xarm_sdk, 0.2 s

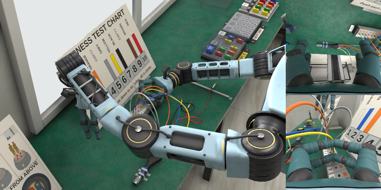R 547 -38 83, 29 96 0, 96 -29 1, 0, tips 19 -5 108, 19 5 109, -19 5 109, -19 -4 109. L 560 182 172, -30 -14 -94, 21 -97 8, 112, tips 19 66 131, 19 -66 131, -19 -66 131, -19 66 131. Base. Camera 16 854 1121, 36 -61 -70, -85 -52 1
right.set_servo_cartesian([547.0, -37.7, 82.9, 68.7, -89.7, -175.8])
right.set_gripper_position(0)
right.move_thumb(18.6, -4.8, 108.4)
right.move_index(18.6, 5.4, 108.7)
right.move_middle(-18.6, 5.2, 108.8)
right.move_ring(-18.6, -4.3, 108.9)
left.set_servo_cartesian([560.3, 182.3, 172.4, 175.1, 19.1, 10.4])
left.set_gripper_position(850)
left.move_thumb(18.6, 66.1, 131.1)
left.move_index(18.6, -66.1, 131.1)
left.move_middle(-18.6, -66.1, 131.0)
left.move_ring(-18.6, 66.1, 131.1)
base.move(0.0, 0.0, 0.0)

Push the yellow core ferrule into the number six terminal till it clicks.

right.set_servo_cartesian([547.5, -38.6, 70.4, -91.2, -89.8, -15.4])
right.move_thumb(18.6, 7.9, 96.7)
right.move_index(18.6, -12.8, 90.1)
right.move_middle(-18.6, -12.7, 89.8)
right.move_ring(-18.6, 13.7, 89.9)
left.set_servo_cartesian([560.0, 182.4, 172.6, 175.2, 19.1, 10.5])
base.move(-0.1, -0.1, 0.0)
